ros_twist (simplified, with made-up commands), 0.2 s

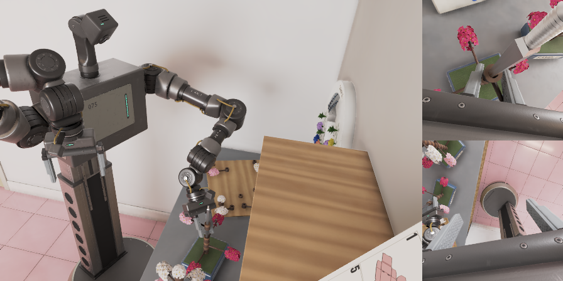R 361 -286 539, 0 0 -100, -60 -80 0, 110. L 552 35 169, 59 -27 -76, -39 -92 4, 31. Base. Camera 1014 -626 1086, -48 69 -54, 80 60 5

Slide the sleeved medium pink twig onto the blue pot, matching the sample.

right_twist: {linear: {x: -0.001, y: -0.002, z: 0.001}, angular: {x: 0.00, y: 0.00, z: 0.00}}
right_gripper: {position: 0.110}
left_twist: {linear: {x: -0.007, y: -0.001, z: 0.006}, angular: {x: 0.00, y: 0.00, z: 0.00}}
left_gripper: {position: 0.029}
cmd_vel: {linear: {x: 0.000, y: 0.000}, angular: {z: 0.00}}
